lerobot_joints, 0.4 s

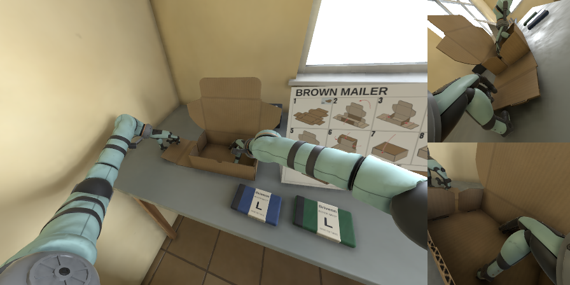R joints 103 10 -90 56 90 -32 65, 589 224 15, -17 44 -88, 88 46 6, 81, tips 13 -9 102, 18 88 105, 4 90 105. L joints 38 60 14 56 131 -107 -40, 549 501 15, 15 -21 -96, -57 78 -26, 28, tips 13 -11 91, 13 -67 91, 5 -37 62. Torso joints 143. Base. Head 29 28. Camera 207 44 460, 63 42 -65, 46 -88 -12
{"right_j1.pos": 103.4, "right_j2.pos": 10.1, "right_j3.pos": -89.5, "right_j4.pos": 55.6, "right_j5.pos": 89.9, "right_j6.pos": -31.6, "right_j7.pos": 64.7, "right_grip.pos": 100, "right_thumb_x.pos": 13.4, "right_thumb_y.pos": -9.4, "right_thumb_z.pos": 102.3, "right_index_x.pos": 17.6, "right_index_y.pos": 88.0, "right_index_z.pos": 104.6, "right_middle_x.pos": 3.6, "right_middle_y.pos": 89.8, "right_middle_z.pos": 105.0, "left_j1.pos": 38.2, "left_j2.pos": 59.6, "left_j3.pos": 13.7, "left_j4.pos": 56.4, "left_j5.pos": 130.7, "left_j6.pos": -107.5, "left_j7.pos": -39.8, "left_grip.pos": 35, "left_thumb_x.pos": 12.6, "left_thumb_y.pos": -11.4, "left_thumb_z.pos": 90.7, "left_index_x.pos": 13.1, "left_index_y.pos": -67.2, "left_index_z.pos": 91.4, "left_middle_x.pos": 5.3, "left_middle_y.pos": -36.6, "left_middle_z.pos": 62.4, "t1.pos": 142.8, "forward.pos": 0.0, "left.pos": 0.0, "turn_left.pos": 0.0, "pan.pos": 28.6, "tilt.pos": 27.5}

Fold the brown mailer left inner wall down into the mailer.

{"right_j1.pos": 102.1, "right_j2.pos": 8.5, "right_j3.pos": -88.9, "right_j4.pos": 52.7, "right_j5.pos": 93.4, "right_j6.pos": -33.1, "right_j7.pos": 61.0, "right_grip.pos": 87, "right_thumb_x.pos": 6.5, "right_thumb_y.pos": -5.3, "right_thumb_z.pos": 102.3, "right_index_x.pos": 17.6, "right_index_y.pos": 88.7, "right_index_z.pos": 104.0, "right_middle_x.pos": -2.7, "right_middle_y.pos": 80.1, "right_middle_z.pos": 107.3, "left_j1.pos": 36.8, "left_j2.pos": 58.9, "left_j3.pos": 14.2, "left_j4.pos": 61.9, "left_j5.pos": 131.4, "left_j6.pos": -105.0, "left_j7.pos": -36.6, "left_grip.pos": 27, "left_thumb_x.pos": 13.5, "left_thumb_y.pos": -16.6, "left_thumb_z.pos": 89.7, "left_index_x.pos": 14.1, "left_index_y.pos": -61.9, "left_index_z.pos": 90.4, "left_middle_x.pos": 5.3, "left_middle_y.pos": -36.6, "left_middle_z.pos": 61.4, "t1.pos": 141.6, "forward.pos": 0.0, "left.pos": 0.1, "turn_left.pos": 0.0, "pan.pos": 28.6, "tilt.pos": 27.5}
